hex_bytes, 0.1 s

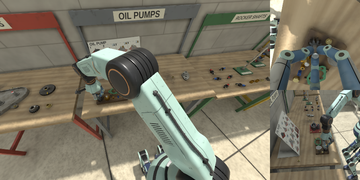R -256 562 378, 0 100 0, -11 0 99, 8, tips 0 -11 146, 11 6 147, -10 6 146. Base. Camera 633, 0 79 61, 100 0 0

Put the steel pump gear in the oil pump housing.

8018007CC800800800FFF800800800800800800800800800800800800
